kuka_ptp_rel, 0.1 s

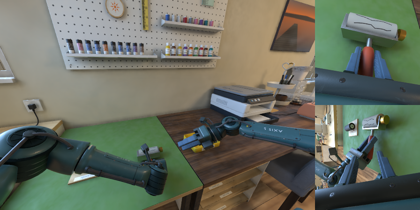R joints 124 83 -133 113 -35 43 173, 432 -245 900, 30 80 -51, 26 -59 -77, 40. L joints 97 -7 -118 98 39 -75 -60, 480 -108 792, 78 -11 -62, -10 -99 4, 27. Torso joints 268. Base. Camera 118 -29 1235, 89 -28 -36, -30 -95 0

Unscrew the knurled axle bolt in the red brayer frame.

R: PTP_REL {A1 3.84, A2 -1.44, A3 -5.13, A4 0.21, A5 1.78, A6 -1.86, A7 -0.72}
L: PTP_REL {A1 0.17, A2 5.01, A3 -0.17, A4 5.43, A5 -5.14, A6 3.75, A7 3.11}
L: GRIP(0.0)
